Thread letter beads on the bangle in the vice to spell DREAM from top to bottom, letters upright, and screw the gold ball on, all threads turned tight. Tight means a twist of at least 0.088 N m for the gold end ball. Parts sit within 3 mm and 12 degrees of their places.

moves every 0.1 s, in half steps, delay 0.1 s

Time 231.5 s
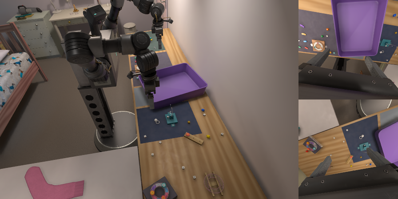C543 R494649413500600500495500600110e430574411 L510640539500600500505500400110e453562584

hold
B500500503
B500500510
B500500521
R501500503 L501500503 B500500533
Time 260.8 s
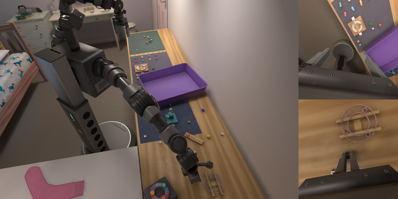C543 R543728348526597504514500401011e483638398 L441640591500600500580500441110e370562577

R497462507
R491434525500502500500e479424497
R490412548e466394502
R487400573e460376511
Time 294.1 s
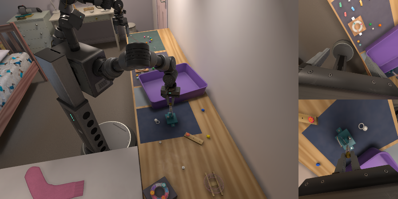C543 R521699452500600500406500533016e484591418 L441640592500600500580500441110e370562577

R497504497499624502500
R497504497499622502500
R497504497499620502500e501504498
R497504497499602502500
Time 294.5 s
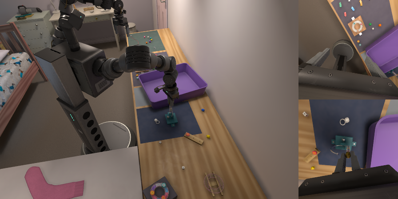C543 R521699452500600500465500594016e484593417 L441640592500600500580500441110e370562577

R496504498499576502500
R496504498500544500500
R496504498500518500500
hold
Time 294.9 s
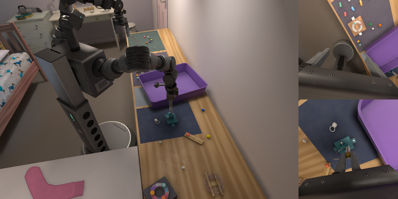C543 R521699452501600500510500600016e484593417 L441640591500600500580500441110e370562577

hold
R496504498499474502510
R496504498499444502506
R496504498499412502500
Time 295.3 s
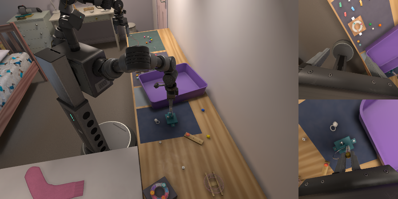C543 R521699452501600500499500600016e484593417 L441640592500600500580500441110e370562577

R496504498499390502500
R500500500500378500500
R500498500500376500500
R500498500500376500500
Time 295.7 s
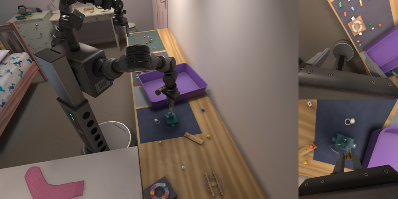C543 R521700451500600500429500570022e484593417 L441640591500600500580500441110e370562577

R500500500500376500500
R500500500500376500500e500488511
R500500500500378500500
R497500501500376500500
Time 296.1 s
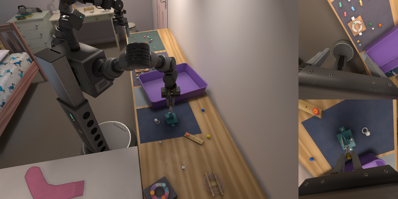C543 R521700451500600500400500490022e484591419 L441640591500600500580500441110e370562577

R500498500501376498500
R500498500501376498500
R500500500500376500500
R498500499500376500500
